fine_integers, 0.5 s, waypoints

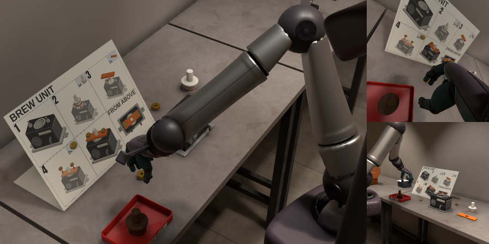R 450 294 155, 0 0 -100, 100 -7 0, 36, tips 15 21 124, 24 73 125, 6 72 125, -10 40 65, -22 39 58. Base. Camera -382 792 1167, 60 -45 -66, -61 -79 0
45037,29364,15458,-22949,-21447,-34,3642,1508,2097,12425,2398,7258,12529,643,7222,12487,-978,4046,6535,-2159,3912,5754,0,0,0

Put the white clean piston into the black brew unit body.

58299,13182,16864,-24264,-20007,-21,3678,1520,2108,12427,2396,7297,12517,639,7262,12483,-979,4047,6637,-2062,3911,5982,9,0,3
